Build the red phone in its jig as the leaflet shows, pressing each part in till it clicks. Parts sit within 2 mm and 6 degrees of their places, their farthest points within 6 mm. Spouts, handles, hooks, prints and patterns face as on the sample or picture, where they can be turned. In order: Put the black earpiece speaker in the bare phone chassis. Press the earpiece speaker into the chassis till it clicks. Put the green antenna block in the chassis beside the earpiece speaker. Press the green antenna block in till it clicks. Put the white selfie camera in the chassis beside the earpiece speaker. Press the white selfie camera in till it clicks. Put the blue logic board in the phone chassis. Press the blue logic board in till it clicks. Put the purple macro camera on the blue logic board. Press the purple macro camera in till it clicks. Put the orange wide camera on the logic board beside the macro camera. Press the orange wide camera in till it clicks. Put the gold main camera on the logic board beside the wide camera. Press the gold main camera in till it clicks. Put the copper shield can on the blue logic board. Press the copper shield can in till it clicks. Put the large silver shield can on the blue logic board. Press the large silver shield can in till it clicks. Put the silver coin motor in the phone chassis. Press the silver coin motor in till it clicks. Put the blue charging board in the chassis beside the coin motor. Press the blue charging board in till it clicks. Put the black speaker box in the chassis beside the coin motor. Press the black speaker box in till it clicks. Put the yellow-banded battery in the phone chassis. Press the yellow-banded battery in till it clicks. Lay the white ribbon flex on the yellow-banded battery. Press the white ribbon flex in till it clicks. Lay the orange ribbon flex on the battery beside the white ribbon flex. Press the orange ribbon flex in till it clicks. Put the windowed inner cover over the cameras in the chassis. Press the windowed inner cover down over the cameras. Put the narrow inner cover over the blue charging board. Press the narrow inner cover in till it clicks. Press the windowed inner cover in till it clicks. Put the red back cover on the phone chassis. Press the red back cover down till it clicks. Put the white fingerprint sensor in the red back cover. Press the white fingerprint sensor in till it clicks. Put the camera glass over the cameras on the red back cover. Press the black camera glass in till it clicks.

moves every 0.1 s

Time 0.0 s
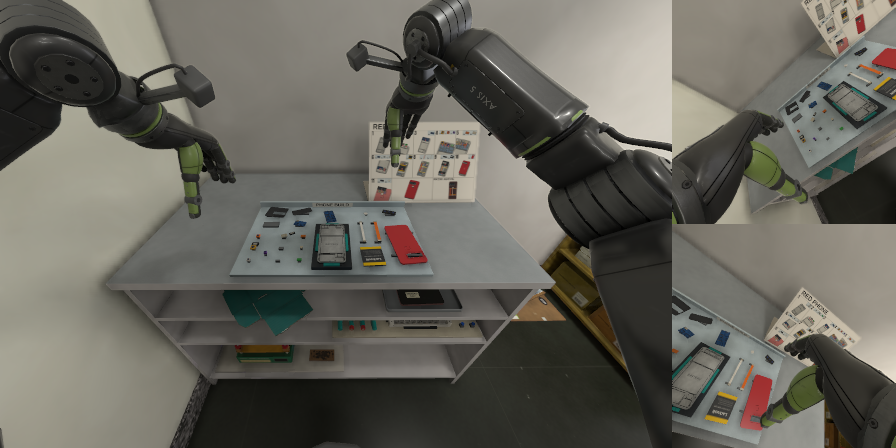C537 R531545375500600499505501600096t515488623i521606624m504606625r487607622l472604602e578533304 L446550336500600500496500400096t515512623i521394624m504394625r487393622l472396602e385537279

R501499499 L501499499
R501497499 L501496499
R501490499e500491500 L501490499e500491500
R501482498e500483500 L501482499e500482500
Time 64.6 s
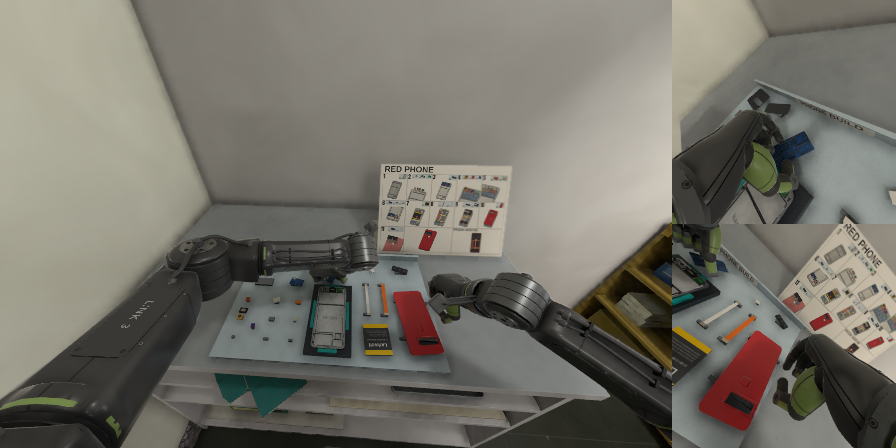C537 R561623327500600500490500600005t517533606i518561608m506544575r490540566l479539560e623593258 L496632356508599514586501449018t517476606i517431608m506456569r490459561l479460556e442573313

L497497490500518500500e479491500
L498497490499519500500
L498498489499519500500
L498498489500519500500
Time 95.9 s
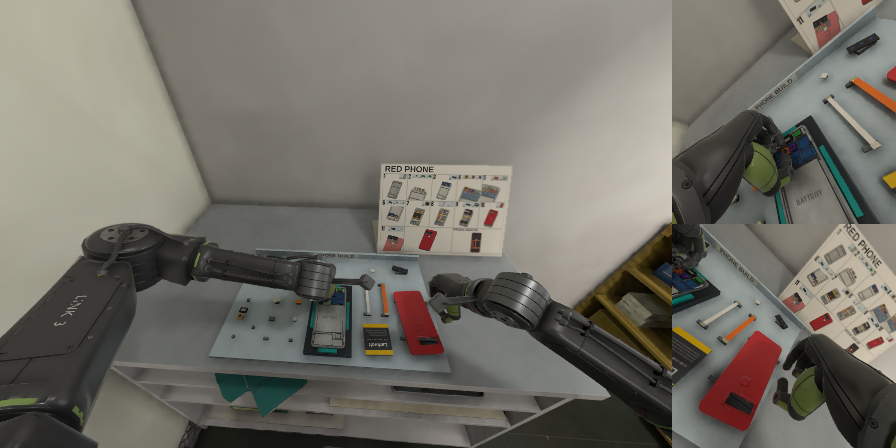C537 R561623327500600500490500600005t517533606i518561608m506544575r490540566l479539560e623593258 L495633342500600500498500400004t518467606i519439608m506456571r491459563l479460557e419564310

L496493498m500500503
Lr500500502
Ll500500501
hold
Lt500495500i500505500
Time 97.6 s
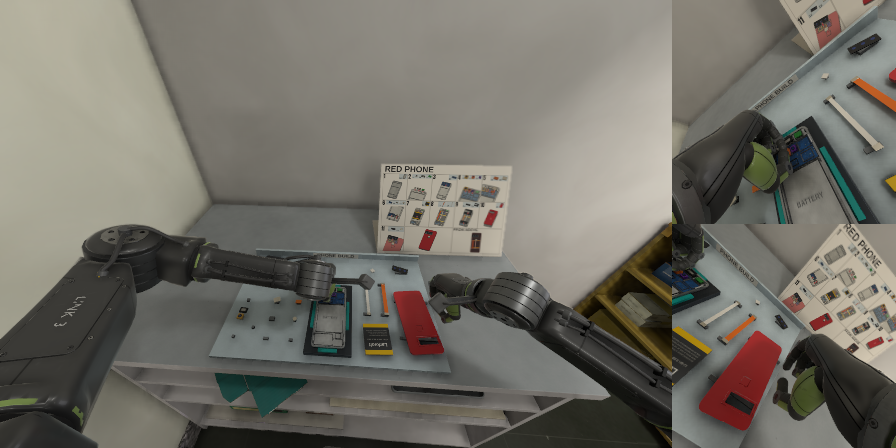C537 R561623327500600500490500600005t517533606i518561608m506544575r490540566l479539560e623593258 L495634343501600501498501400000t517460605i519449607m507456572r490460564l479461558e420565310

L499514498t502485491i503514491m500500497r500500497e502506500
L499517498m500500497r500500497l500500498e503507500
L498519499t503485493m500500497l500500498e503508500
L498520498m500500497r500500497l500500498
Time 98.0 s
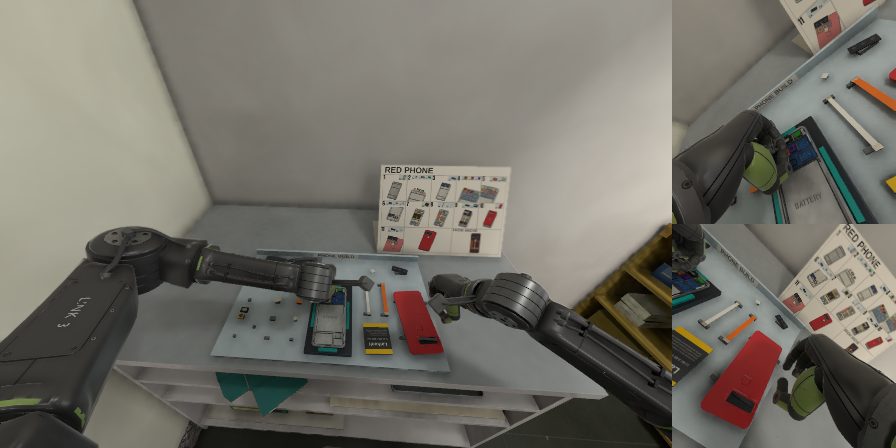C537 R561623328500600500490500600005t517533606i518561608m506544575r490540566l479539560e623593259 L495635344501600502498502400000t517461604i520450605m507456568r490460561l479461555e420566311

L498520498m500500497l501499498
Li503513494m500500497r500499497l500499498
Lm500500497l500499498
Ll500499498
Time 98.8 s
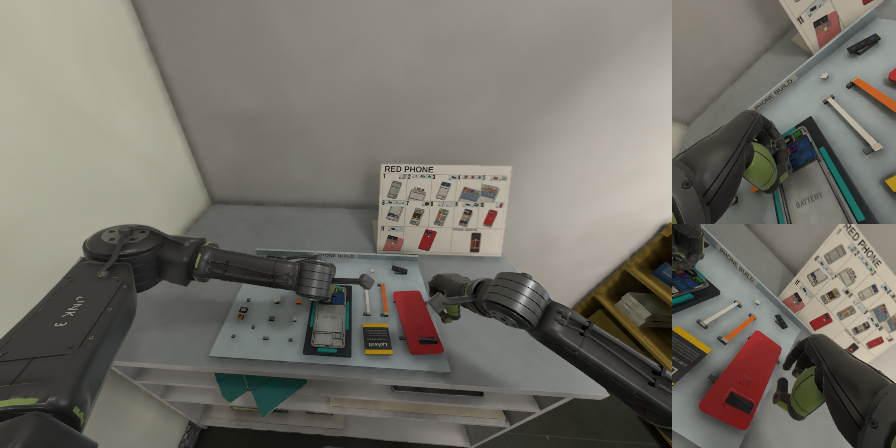C537 R561623327500600500490500600005t517533606i518561608m506544575r490540566l479539560e623593258 L495634343501600500498500400000t517460606i519450607m507455563r490459556l478458551e419565310

L498496498t501501500i499495500m500500504r500501504l500500503
L499492498t501508501i498487501m499501510r500501508l501503506
L498489498t500510502r500501506l501502506
L494490498t500508501m500502505r500500504
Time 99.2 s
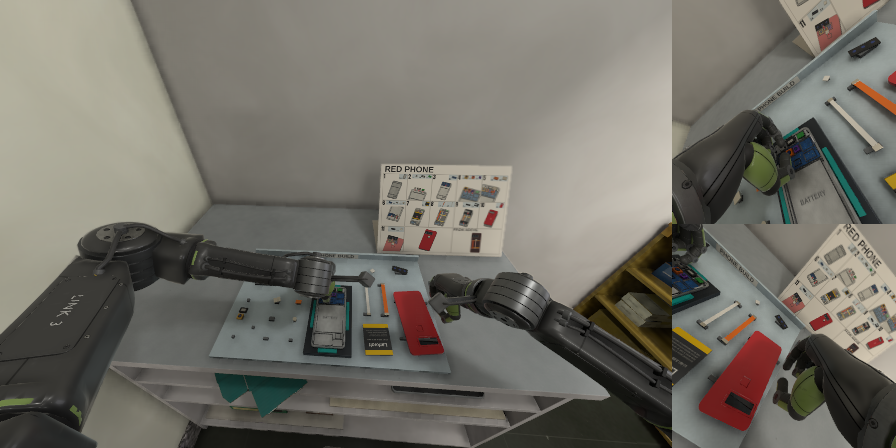C537 R561623327500600500490500600005t517533606i518561608m506544575r490540566l479539560e623593258 L494631342500600500498500400005t518467607i518439608m506457572r490460564l479461558e419563310

L487492496m500500502r500500502l500500502e488493496
L478494494i500499500m500500502r500500502l500500502e479493492
L471495492l500500501e473495488
L463496490e467494483
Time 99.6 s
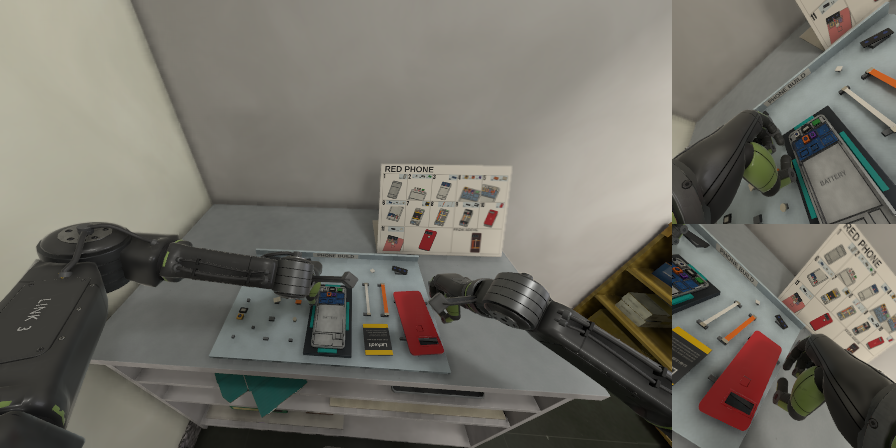C537 R561623327500600500490500600005t517533606i518561608m506544575r490540566l479539560e623593258 L484629339500600500498500400008t518469606i518437608m506457574r490460566l479461560e411561306

L458497489
L456499488500501500500
L456499488
L456500488
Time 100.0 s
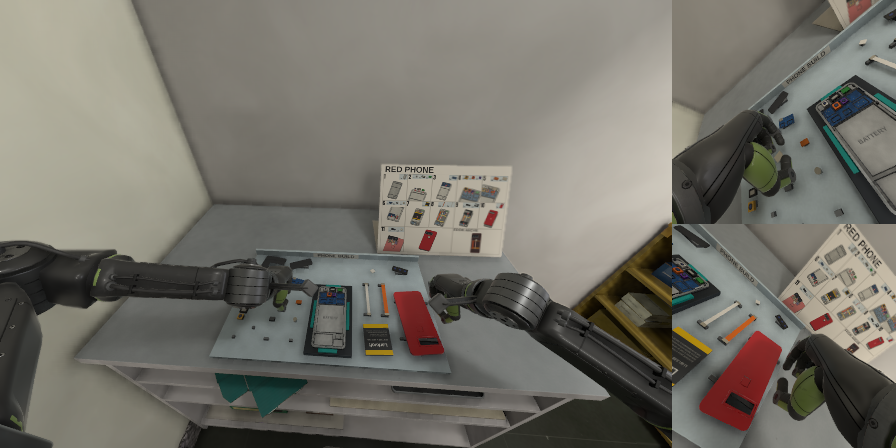C537 R561623327500600500490500600005t517533606i518561608m506544575r490540566l479539560e623593258 L466629334501600500497500400008t518469606i518437608m506457574r490460566l479461560e394560294

L456500488e465494464
L457501488
L458501489
L461503489500501500500
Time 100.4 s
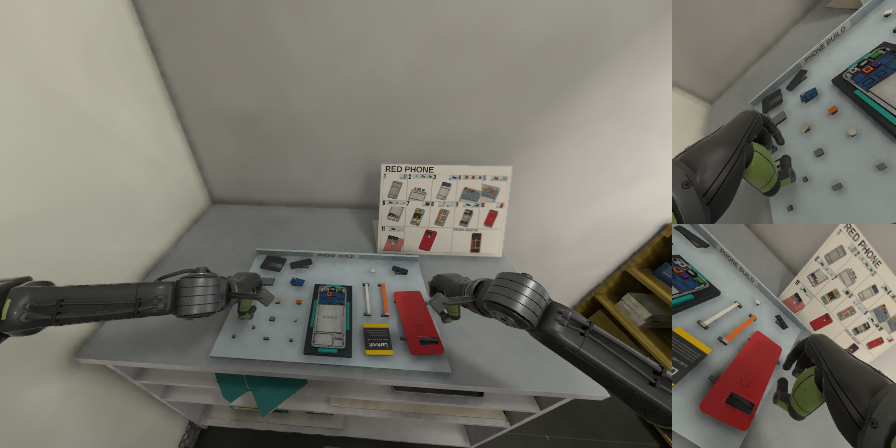C537 R561623327500600500490500600005t517533606i518561608m506544575r490540566l479539560e623593258 L448629329501600500497500400008t518469606i518437608m506457574r490460566l479461560e380558276

L466504490
L474504492
L481504495
L490503497
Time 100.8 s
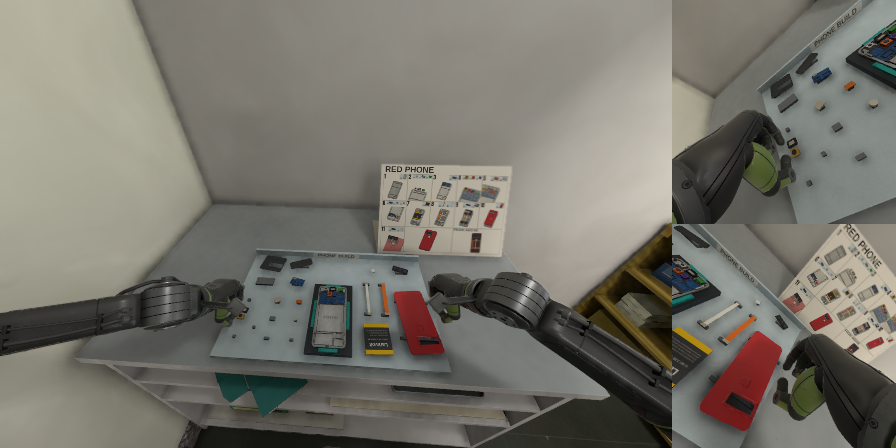C537 R561623327500600500490500600005t517533606i518561608m506544575r490540566l479539560e623593258 L437631326501600500496500400008t518469606i518437608m506457574r490460566l479461560e374559263

L496501499
L499500499
hold
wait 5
L501499500
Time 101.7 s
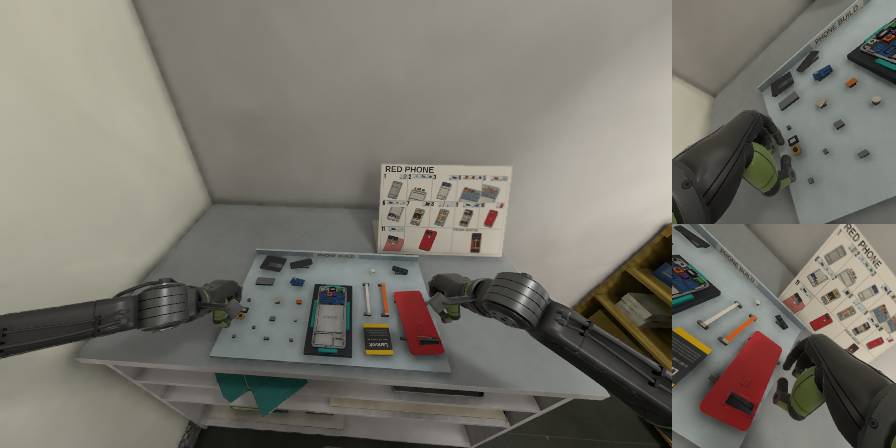C537 R561623327500600500490500600005t517533606i518561608m506544575r490540566l479539560e623593258 L437632326501600500496500400008t518469606i518437608m506457574r490460566l479461560e373559262

hold
L501499499
hold
hold
L503502500500502500500
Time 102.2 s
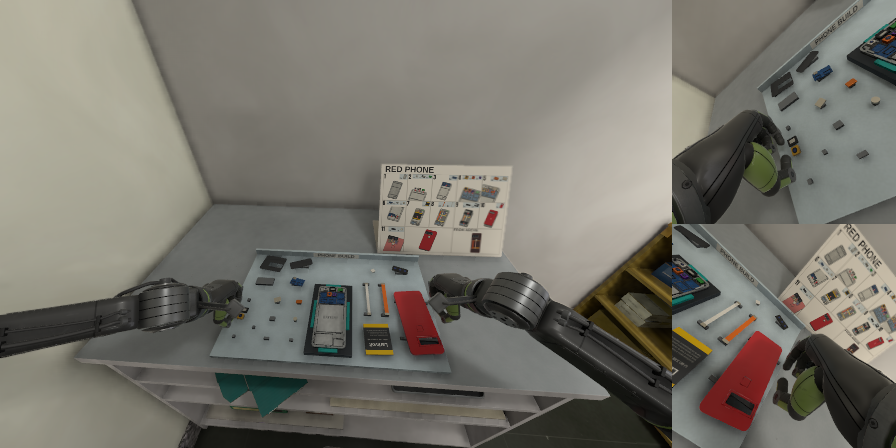C537 R561623327500600500490500600005t517533606i518561608m506544575r490540566l479539560e623593258 L437632326501600500496500400008t518469606i518437608m506457574r490460566l479461560e374559262

L505505501500503501500
L506507501500504501500
L506507501500503500500
L503506500500502500500
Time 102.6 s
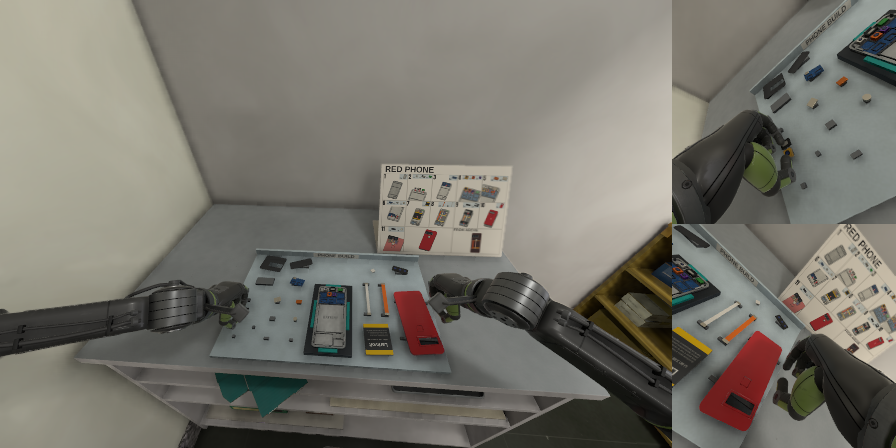C537 R561623327500600500490500600005t517533606i518561608m506544575r490540566l479539560e623593258 L440635327500600500491500400008t518469606i518437608m506457574r490460566l479461560e375560265

L501505499
L500504499
L500502499
hold
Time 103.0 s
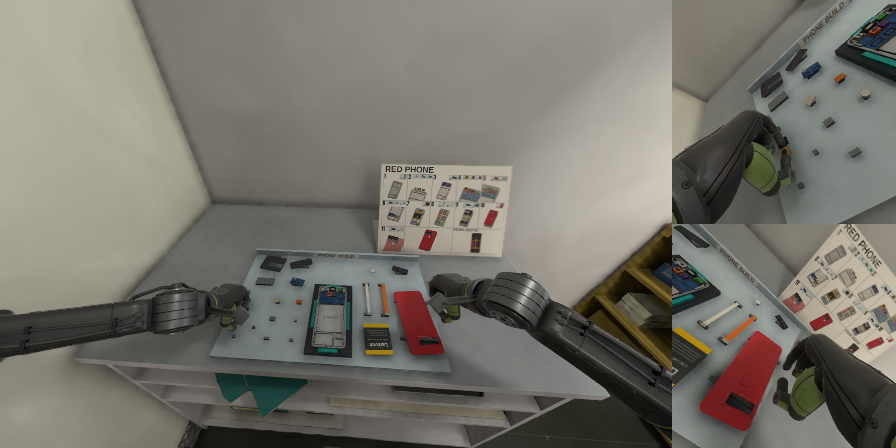C537 R561623327500600500490500600005t517533606i518561608m506544575r490540566l479539560e623593258 L439637327500600500490500400008t518469606i518437608m506457574r490460566l479461560e375560266

hold
L501499500t500495500i500505500
hold
Li501505500
Lt500499500i501506500
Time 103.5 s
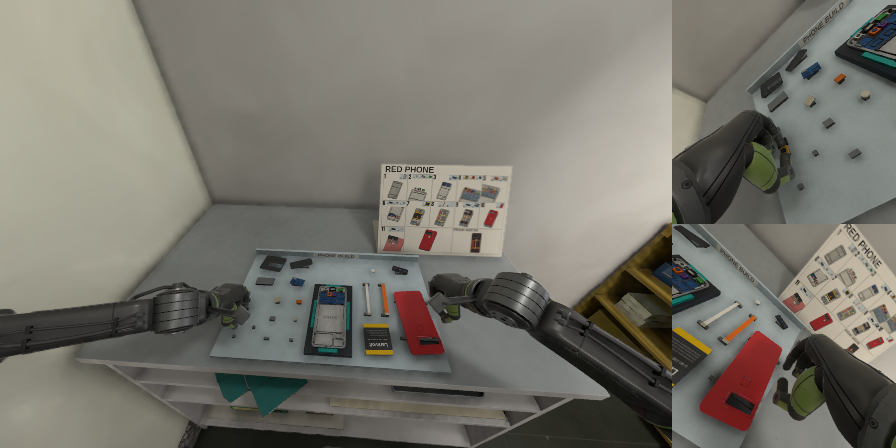C537 R561623327500600500490500600005t517533606i518561608m506544575r490540566l479539560e623593258 L440637327500600500490500400002t517466607i518440609m506457574r490460566l479461560e375560266

Lt500501499i500503498m500500499r500500499
Li500502498m500500497r500500497l500500498
Lt500498498i500503498
Lt500496499m500500497r500500497l501500497
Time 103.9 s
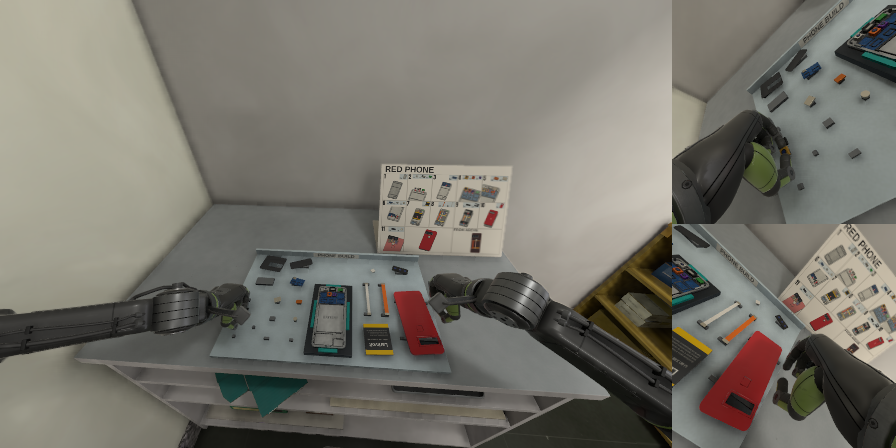C537 R561623327500600500490500600005t517533606i518561608m506544575r490540566l479539560e623593258 L440637327500600500490500400003t517467606i518442608m506457572r490460563l478461558e375560266

Lt500497499m500500497r500499498
hold
Lt501497499m500499498r500499498l500499498
hold
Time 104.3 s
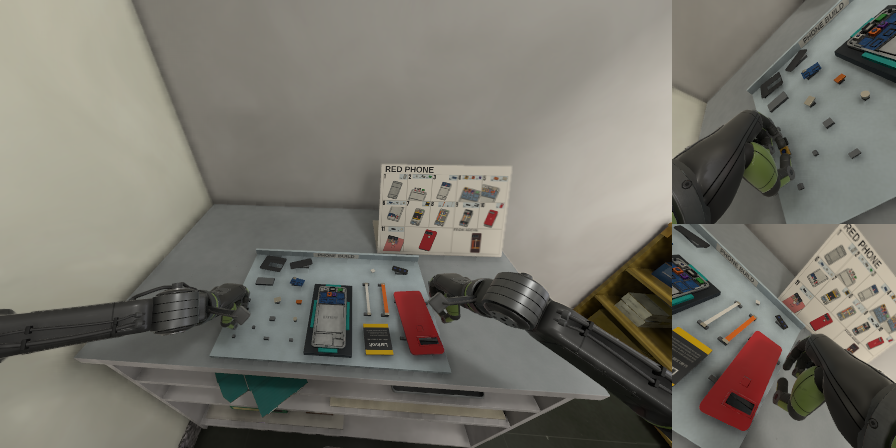C537 R561623327500600500490500600005t517533606i518561608m506544575r490540566l479539560e623593258 L440637327500600500490500400003t517467606i518442608m506456569r490459561l479460555e375560266

L500498499
L500497499
L500494499
L501491499
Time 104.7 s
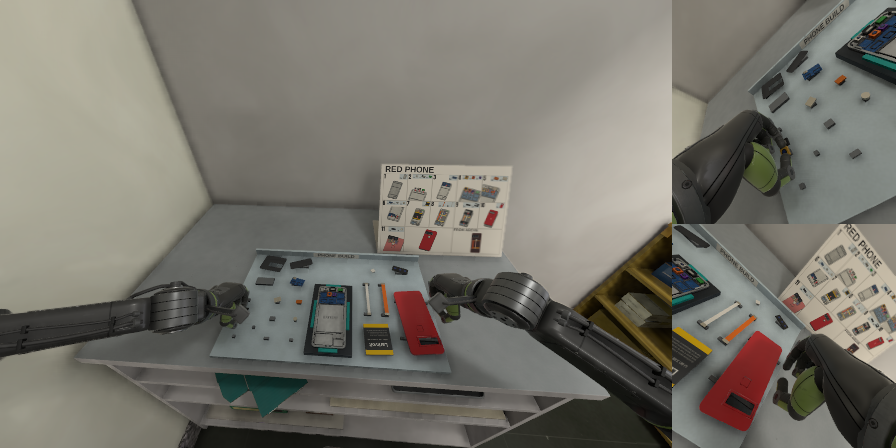C537 R561623327500600500490500600005t517533606i518561608m506544575r490540566l479539560e623593258 L440635327500600500490500400003t518467607i518442608m506456568r490459560l479460555e375560265

L505490501
L511490502500499500500
L521491505e510494523
L530492507500499500500e518496533
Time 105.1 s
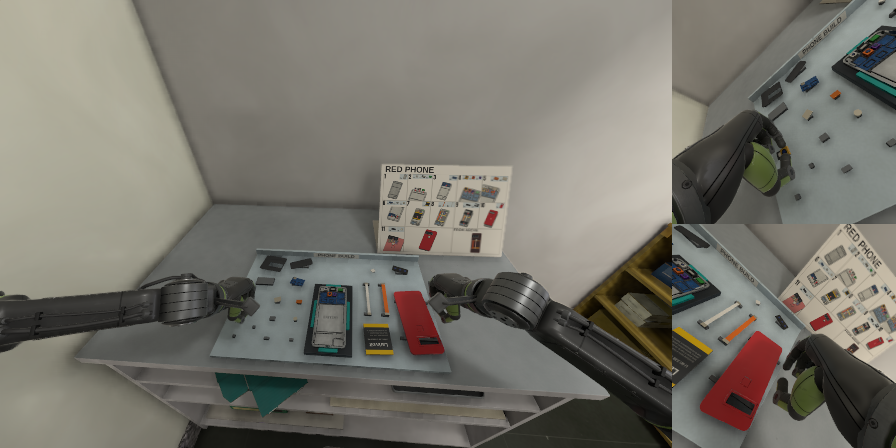C537 R561623327500600500490500600005t517533606i518561608m506544575r490540566l479539560e624593258 L446632329500600500491500400003t518467607i518442608m506456568r490459560l479460555e377559270

L538493510e524498540
L545494511500499500500
L548495512500499500500
L548497511500499500500
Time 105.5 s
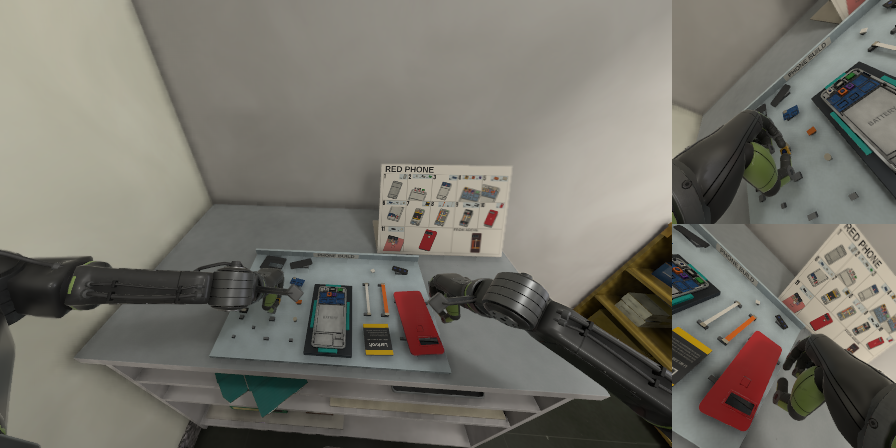C537 R561623327500600500490500600005t517533606i518561608m506544575r490540566l479539560e623593258 L465630334500600499493499400003t518467607i518442608m506456568r490459560l479460555e389559289

L547498511e542502537
L546499511500499500500e544503533
L543500511e541504527
L537502509500499500500e537504521
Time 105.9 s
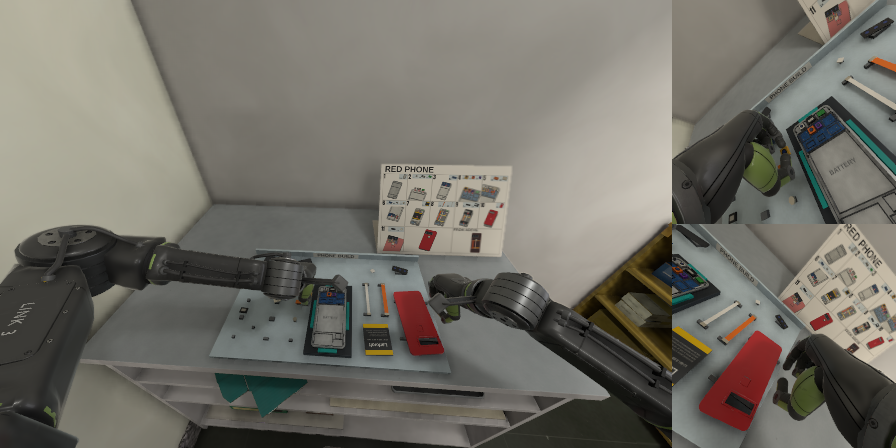C537 R561623327500600500490500600005t517533606i518561608m506544575r490540566l479539560e623593258 L484630340499600499494499400003t518467607i518442608m506456568r490459560l479460555e407560304

L529501507
L520502504501499499500
L510502502
L503502500
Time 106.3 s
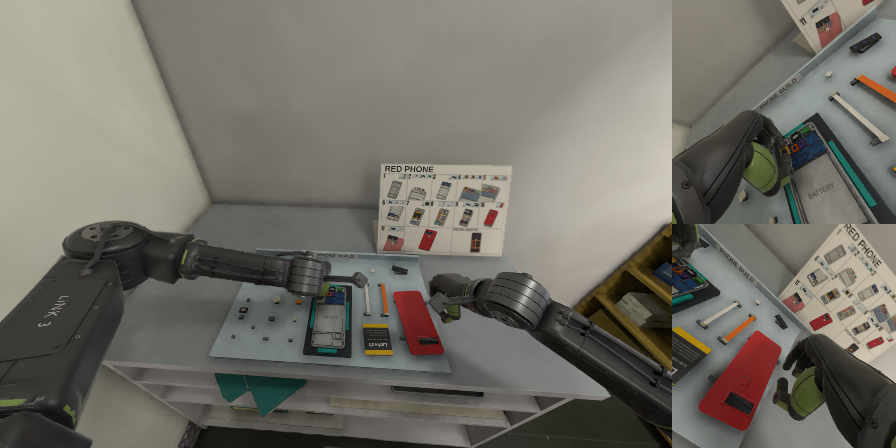C537 R561623327500600500490500600005t517533606i518561608m506544575r490540566l479539560e623593258 L492631342500600500495500400003t518467607i518442608m506456568r490459560l479460555e416562308

L500500500500500500500
hold
hold
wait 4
L498499499
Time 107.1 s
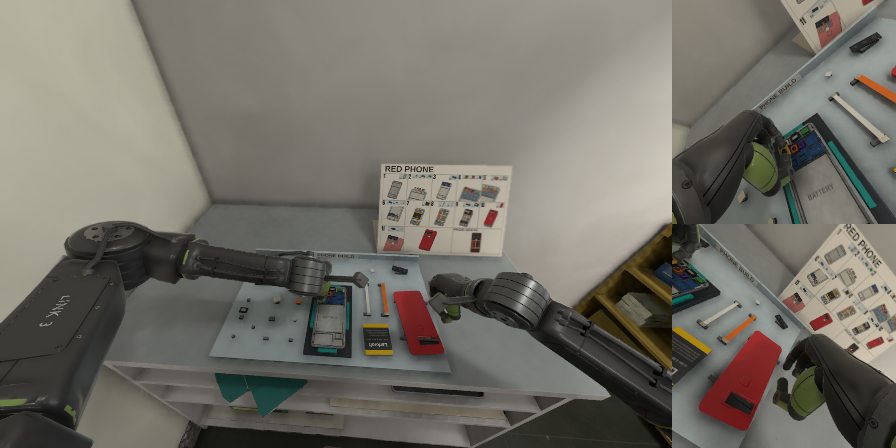C537 R561623327500600500490500600005t517533606i518561608m506544575r490540566l479539560e623593258 L492631342500600500495500400003t518467607i518442608m506456568r490459560l479460555e416562308

hold
hold
hold
L498501500
L497504500500501500500
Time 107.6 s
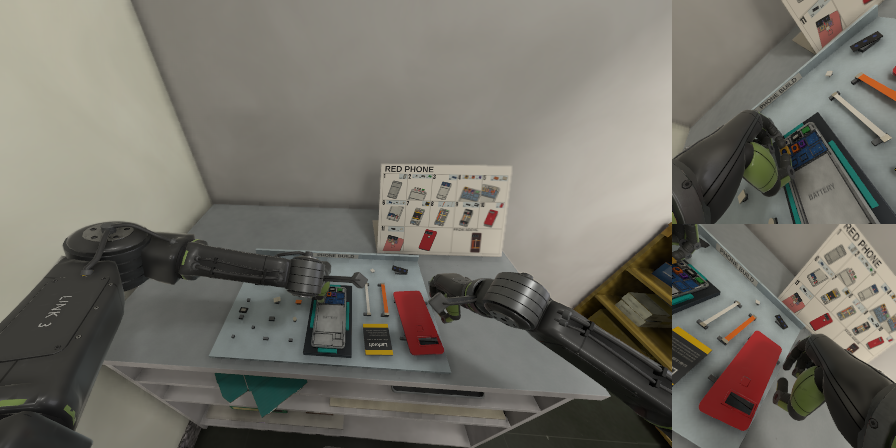C537 R561623327500600500490500600005t517533606i518561608m506544575r490540566l479539560e623593258 L491632342500600500495500400003t518467607i518442608m506456568r490459560l479460555e416562308

L497505500
L498504500
L499502499
L500501499
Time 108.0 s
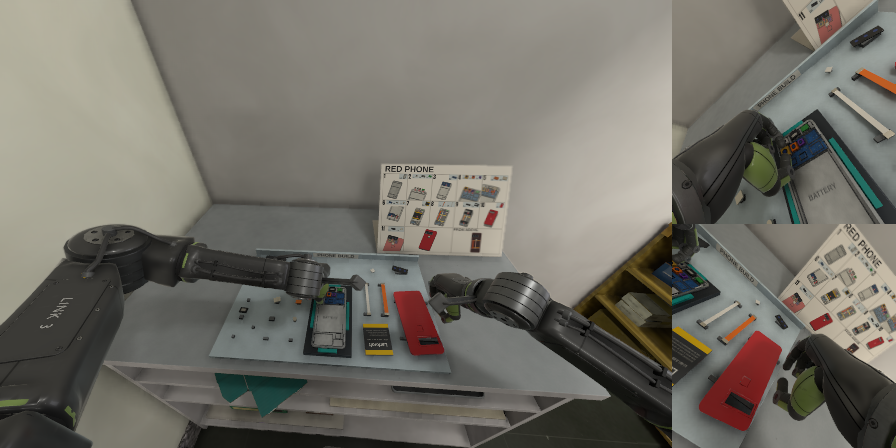C537 R561623327500600500490500600005t517533606i518561608m506544575r490540566l479539560e623593258 L491634342500600499495499400003t518467607i518442608m506456568r490459560l479460555e416563308

hold
Li500502499
Lt500499500i500501500
L500500498t500501500i500499500
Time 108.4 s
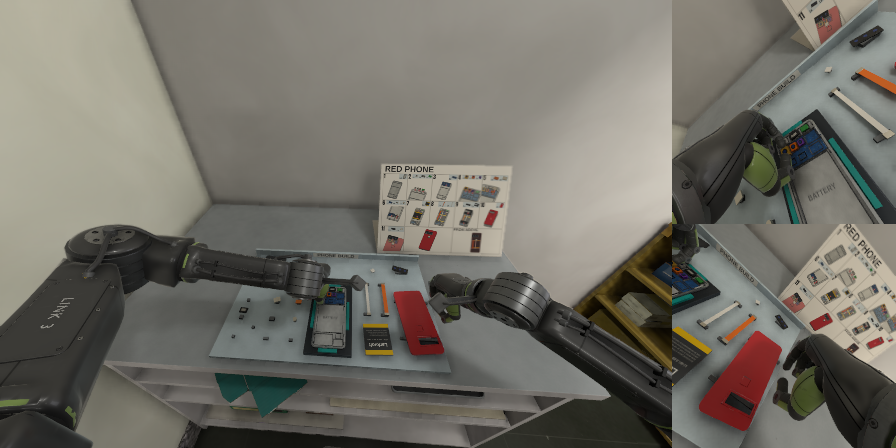C537 R561623327500600500490500600005t517533606i518561608m506544575r490540566l479539560e623593258 L491634342500600500494500400003t518467607i518442608m506456568r490459560l479460555e416564308

Lt500503500i500497500
L499499498
L499498499t500501500
L499496499
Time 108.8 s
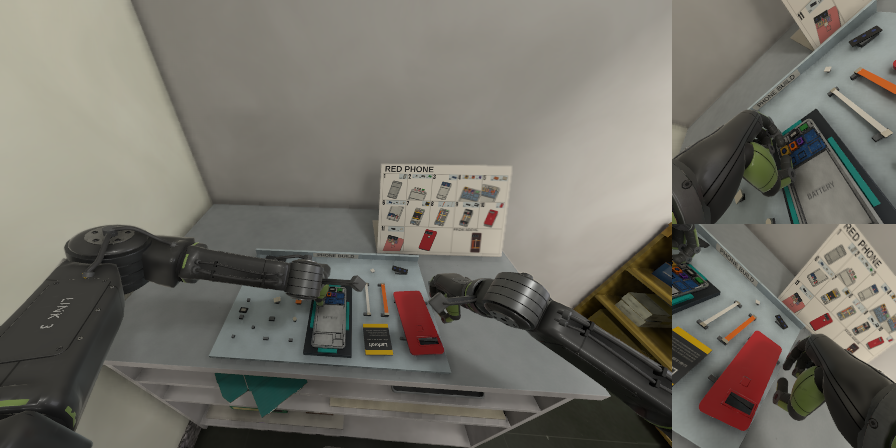C537 R561623327500600500490500600005t517533606i518561608m506544575r490540566l479539560e623593258 L491634342500600499494499400007t518469607i518439608m506456568r490459560l479460555e416564308

L497493498i499498500m500500502r500500502l500500502
L495491498m500501504l500501502
L496493498m500501504l500502503
Lm500501503r500500502l500501503
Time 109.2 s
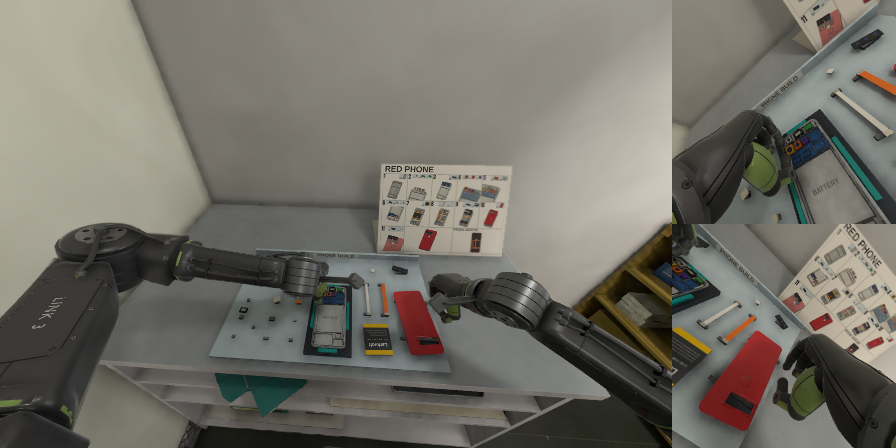C537 R561623327500600500490500600005t517533606i518561608m506544575r490540566l479539560e623593258 L490631341500600500494500400007t518469607i518437608m506457572r490459562l478461557e414562307

L499499499m500500502r500500502l500500502
Lr500500502
Lt500495500i501506500m500499501r500501502l501500501
L499500500r500501502
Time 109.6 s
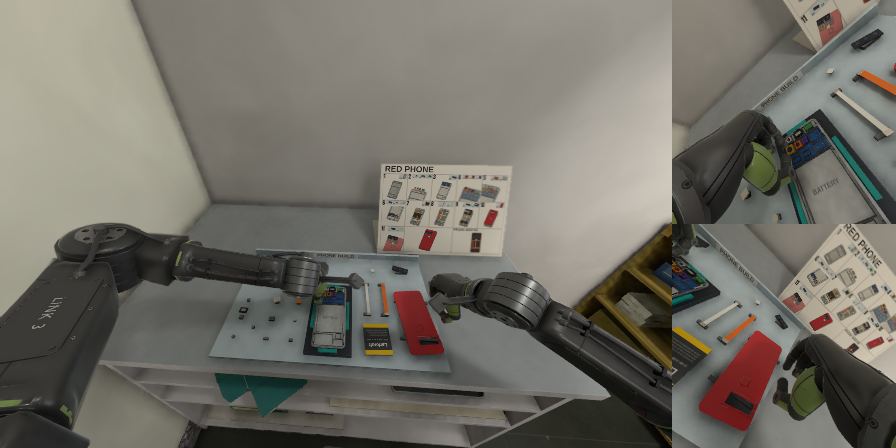C537 R561623327500600500490500600005t517533606i518561608m506544575r490540566l479539560e623593258 L490631341500600499494499400004t518466607i518440609m506457574r490460565l479461559e414562307

L500501500
L501501500i501506500
L501500500i501506500
L500500500t500499500i501506499
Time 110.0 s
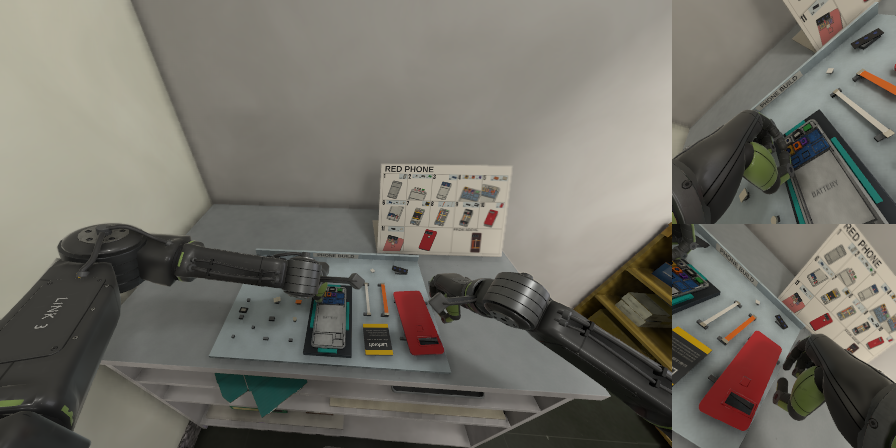C537 R561623327500600500490500600005t517533606i518561608m506544575r490540566l479539560e623593258 L490632342500600499494499400000t518463607i519447609m506456574r490460566l479461560e415563308

L500501500t500498500i500503499
L501501501t500497500
L501501501t500496500
Lt500495500
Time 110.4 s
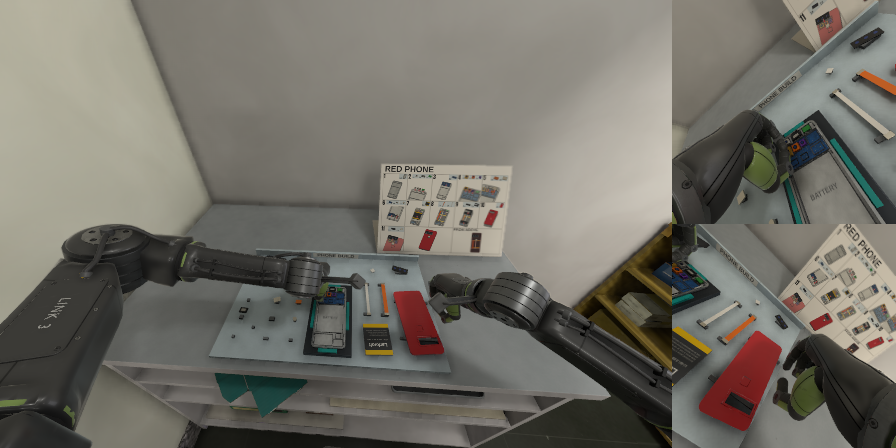C537 R561623327500600500490500600005t517533606i518561608m506544575r490540566l479539560e623593258 L491633342500600499494499400000t518461607i519448608m506456574r490460566l479461560e415563308

L499500499t500498499i500502499
L499502499t500498498i500503498m500500498r500499498l500500498
L499504499m500500497r500500497l500500497
L499507499t501496497i501505497m500500497e503500501
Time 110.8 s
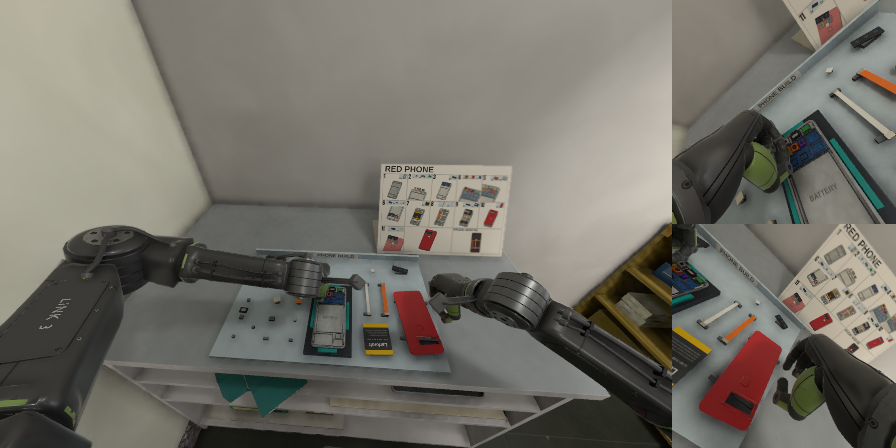C537 R561623327500600500490500600005t517533606i518561608m506544575r490540566l479539560e623593258 L491634343500600500495500400000t517460606i519449607m506456572r490460564l479461557e415564308

L499510499t501490494i502510494m500500497r500500497l500500498e501504500
L499514498500500500500t502485491i503514491m500500497r500500497l501499498e502508500
L499517498i503513492m500500497l501499498
L499519498m500500497r500500497l501499498
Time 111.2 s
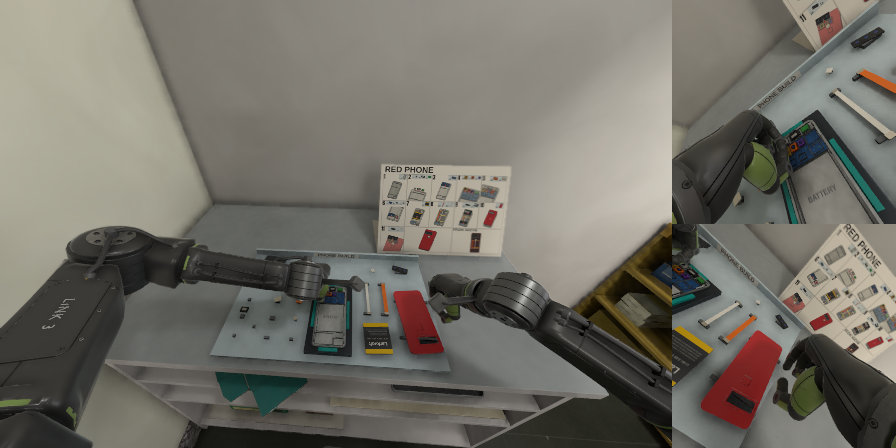C537 R561623328500600500490500600005t517533606i518561608m506544575r490540566l479539560e623593259 L491635344501600502494502400000t517460604i520450605m507456568r490460561l479460555e416564309

L498521498t503485493m500500497l500500498
Lm500500497r500499497l500500498
Lm500500497l500500498
Lm500500497l500499498
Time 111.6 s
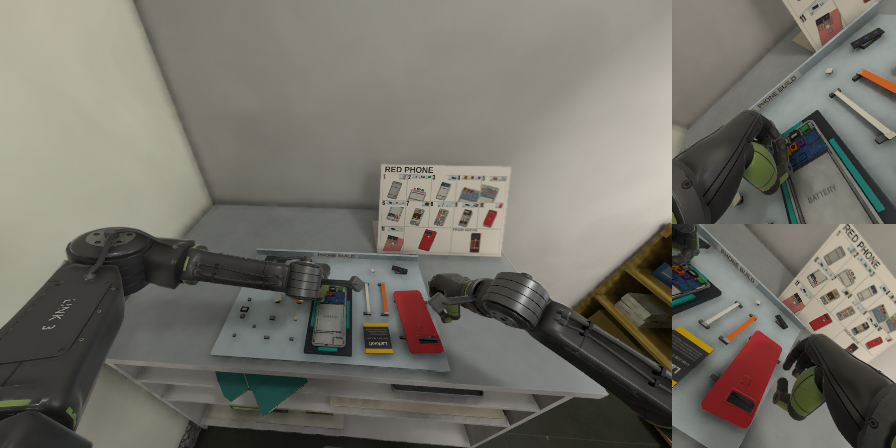C537 R561622328500600500490500600005t517533606i518561608m506544575r490540566l479539560e623593259 L491635344501600502494502400000t517461603i520450605m507456565r491459558l479460552e416565309

Lm500499498r499499498
L498519498
L498509498i502513494r499499499l500499499
L499499498i502512494
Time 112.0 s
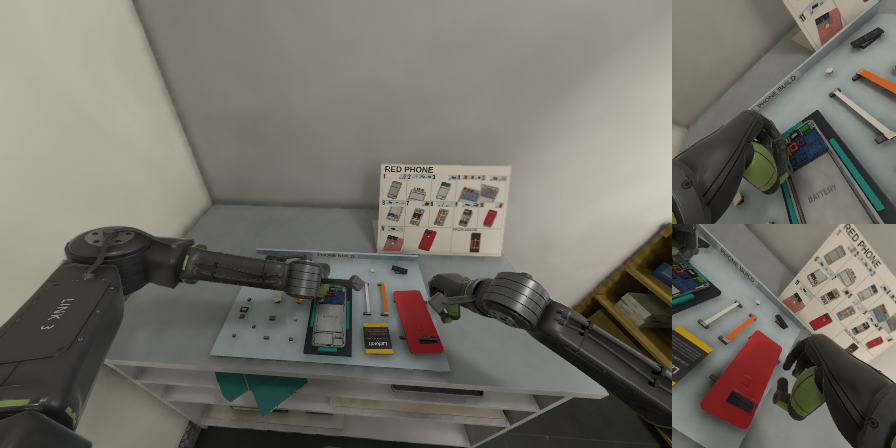C537 R561623328500600500490500600005t517533606i518561608m506544575r490540566l479539560e623593259 L491634344501600501494501400000t517460605i520450606m507455563r490458556l478459551e415564309

L499497498t502490496i501507496m500500502r500500501l500500501
L499496498t501500499i500497500m500500506r500501503l501501503
L499492498t500507501i498490501m500501510r500502508l501502507
L498489498t500508502i498489502m500502508r500501506
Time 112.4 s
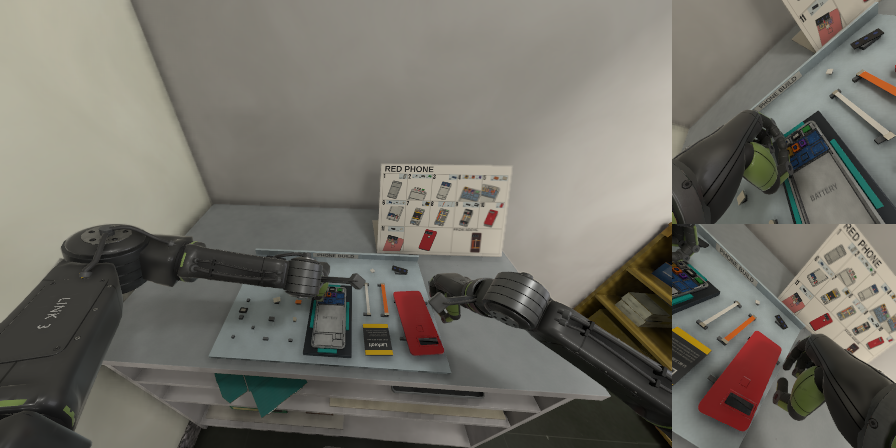C537 R561623327500600500490500600005t517533606i518561608m506544575r490540566l479539560e623593258 L491632342500600500494500400000t518463605i519444607m507456571r490460562l479460556e415563308

L494491497t500507501i498492501m500501505e494493498
L489493496m500500502r500500502l500500502e490493496
L481495494t500501500r500500502e482494492
L474498493500499500500r500500502e476498488
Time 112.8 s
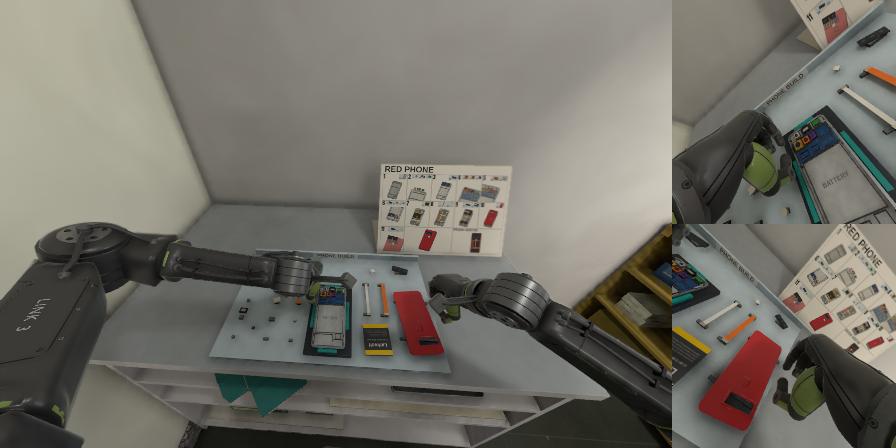C537 R561623327500600500490500600005t517533606i518561608m506544575r490540566l479539560e623593258 L485630340500600500495500400005t518468606i518439608m507456574r490460565l478461559e410561306

L470499492l500500501e473499485
L471501491e476498485
L476503492
L483503495
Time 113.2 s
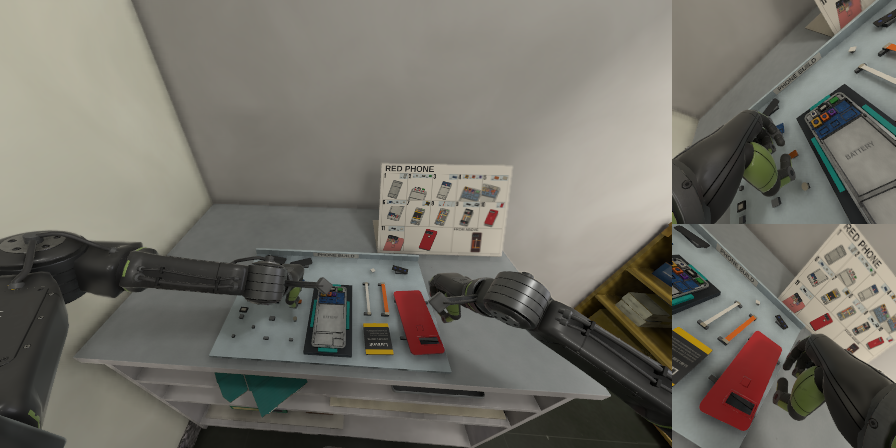C537 R561622327500600500490500600005t517533606i518561608m506544575r490540566l479539560e623593258 L474630337500600500495500400006t518468607i518439608m507456574r490460566l478461560e400560299

L491503497500499500500
L497502498
L499500499
hold
hold
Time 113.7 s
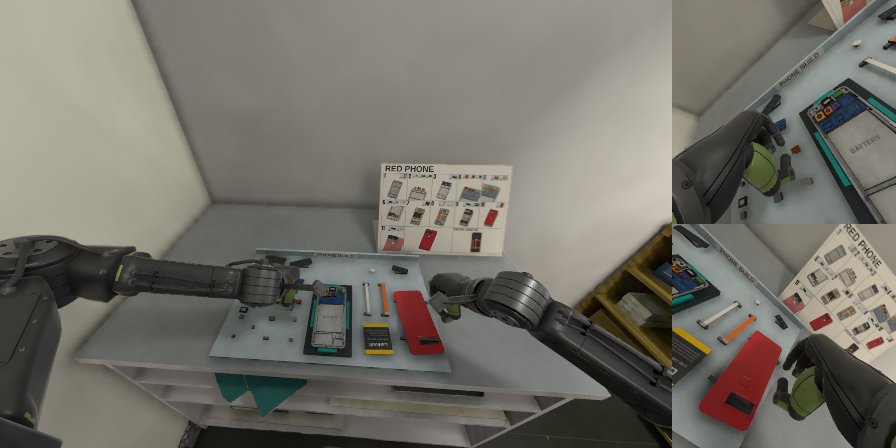C537 R561622327500600500490500600005t517533606i518561608m506544575r490540566l479539560e623593258 L472631337500600500496500400005t518468607i518439608m507456574r490460566l478461560e398560298

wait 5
L500500499
hold
hold
hold
L502502500
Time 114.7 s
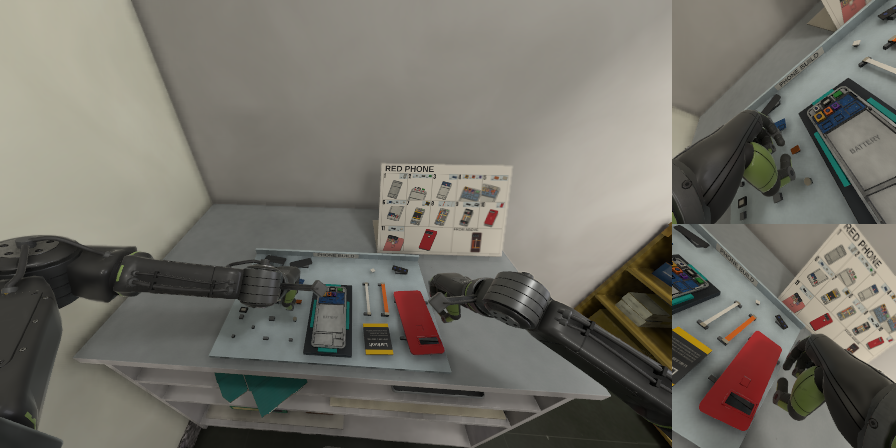C537 R561622327500600500490500600005t517533606i518561608m506544575r490540566l479539560e623593258 L472631337500600500496500400005t518468607i518439608m507456574r490460566l478461560e398560298

L504506501
L505507502499500500500
L505507501
L503506500
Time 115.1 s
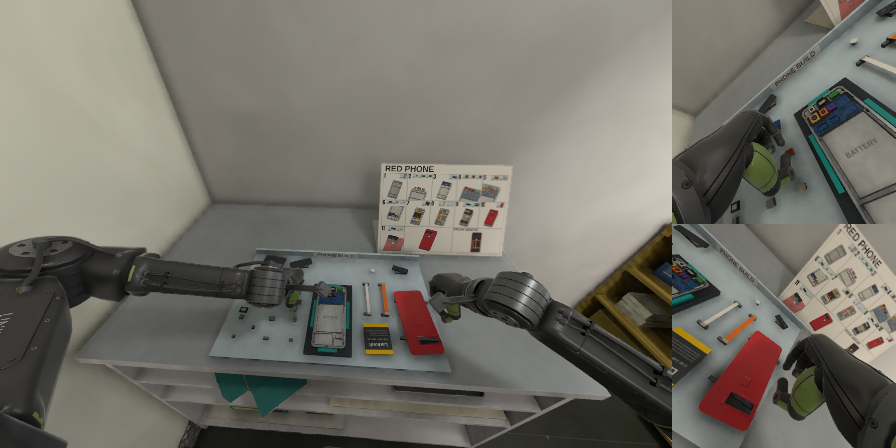C537 R561622327500600500490500600005t517533606i518561608m506544575r490540566l479539560e623593258 L475634338500600499496499400005t518468607i518439608m507456574r490460566l478461560e401562299

L500506499
L499504500
L499502500
L500501499
